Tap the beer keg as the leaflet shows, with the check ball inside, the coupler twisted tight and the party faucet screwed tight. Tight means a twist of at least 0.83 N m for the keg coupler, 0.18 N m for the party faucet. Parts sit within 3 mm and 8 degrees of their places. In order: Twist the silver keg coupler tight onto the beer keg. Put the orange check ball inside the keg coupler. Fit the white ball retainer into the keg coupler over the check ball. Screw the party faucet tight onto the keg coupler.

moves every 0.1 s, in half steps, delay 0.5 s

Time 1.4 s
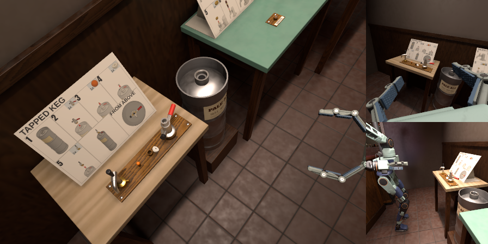C559 R566659322408516537528460587138e608578247

hold
B501499500
B502496500
B504491500
B506487500
B509483500
B511479500
B512475500
B513472500
B515469500
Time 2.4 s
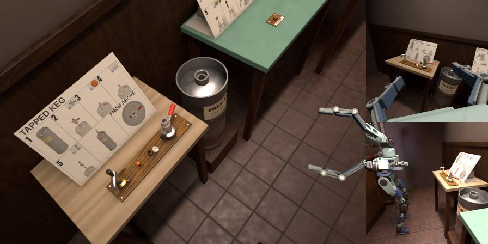C559 R567659323408516537528460587138e609578249

B517467501
B518465501
B518464500
B518463500
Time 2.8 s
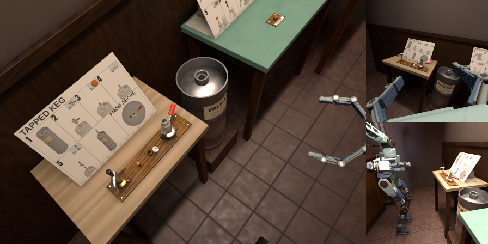C559 R570659333408516537528460587138e611578259

B518462500
B519462500
B519463500
B518465500
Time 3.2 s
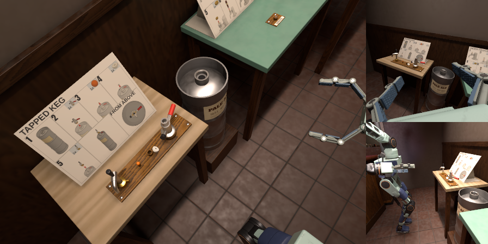C559 R574659349408516536528460587138e616578274

B517466500
B516468501
B515470501
B513473500
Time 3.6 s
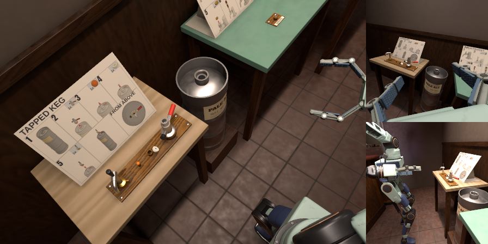C559 R579659366408516536528460587138e621578292

B511476500
B510480500
B508485500
B506489500
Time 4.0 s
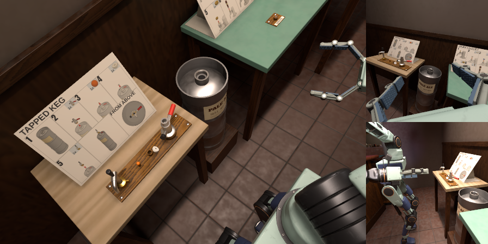C559 R583659383408516536528460588138e625578308

B503493500
hold
hold
hold
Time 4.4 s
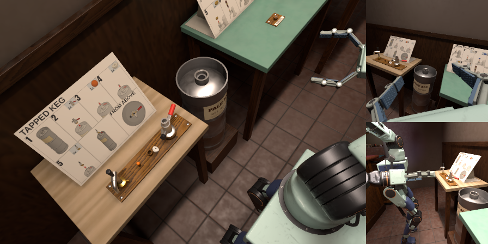C559 R586659394408516536528460588138e628578320

hold
hold
R475502492498498499460
R446504484498496496460
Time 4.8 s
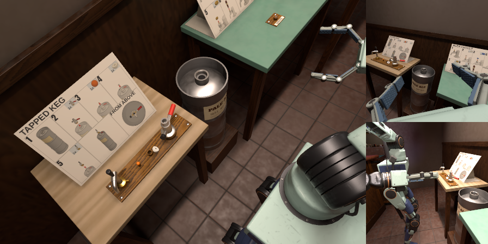C559 R587659398408516536528460588138e629578323

R420506478494492490460
R406508474490486482460
R406508474488480477460
R410508472486478473460
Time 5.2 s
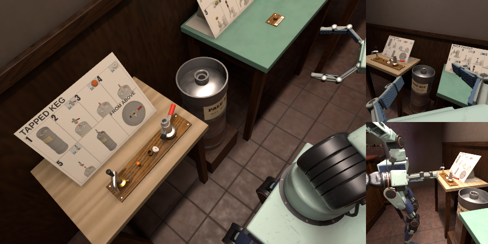C559 R586659397408516536528460588138e629578323

R416508473487478471500
R415508475488478470500
R415508475488478470500e424448518
R415508475491478469500e422452514
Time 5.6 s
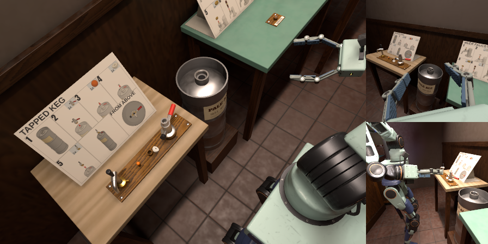C559 R568660392408526528517463591099e623570325

R415510475493478468500e418454512
R413510474493480468500
R413510474496480467500
R411508473499480467500
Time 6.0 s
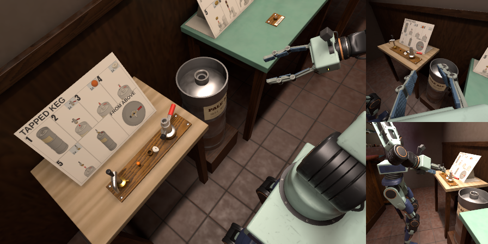C559 R549662387413548509494471596066e607557331

R412508476501480468500
R410510475502480466500
R408512475504482465500
R409512476508482467500
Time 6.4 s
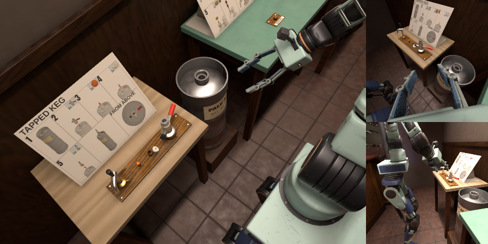C559 R530665381427568493473480594066e590547334

R410512475508482470500
R408512475511482469500
R406514474514482469500
R404516473516482470500
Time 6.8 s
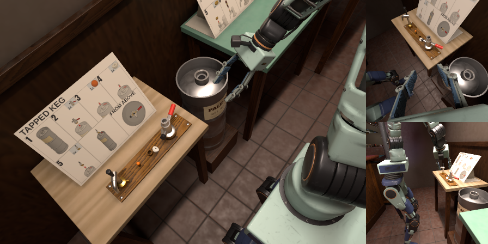C559 R510667375448584484455489589066e569541334

R404518473517484471500e401516486
R404520473518484474500
R407524473517488480500
R415528475513492487500
